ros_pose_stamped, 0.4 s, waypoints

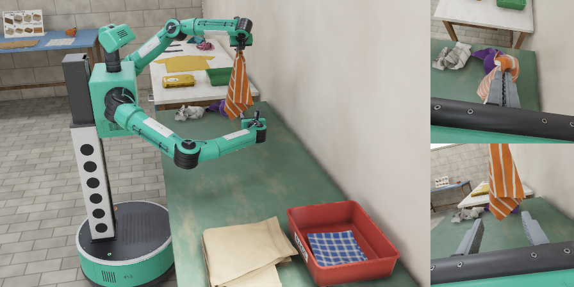R 680 -169 182, 3 100 2, 100 -3 -1, 60. L 689 92 442, 4 74 -67, 100 -6 0, 2. Base. Camera 226 -1994 968, 14 88 -45, 99 -17 -3
right_pose: {position: {x: 0.6801, y: -0.1687, z: 0.1821}, orientation: {x: -0.504, y: -0.487, z: -0.510, w: 0.499}}
right_gripper: {position: 0.0602}
left_pose: {position: {x: 0.6887, y: 0.0918, z: 0.4425}, orientation: {x: -0.664, y: -0.627, z: -0.295, w: 0.281}}
left_gripper: {position: 0.0024}
base: {forward: 0.0000, left: 0.0000, turn_left: 0.000}

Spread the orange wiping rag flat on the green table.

right_pose: {position: {x: 0.6800, y: -0.1687, z: 0.1822}, orientation: {x: -0.504, y: -0.487, z: -0.510, w: 0.499}}
left_pose: {position: {x: 0.6886, y: 0.0917, z: 0.4425}, orientation: {x: -0.664, y: -0.627, z: -0.295, w: 0.282}}
left_gripper: {position: 0.0004}
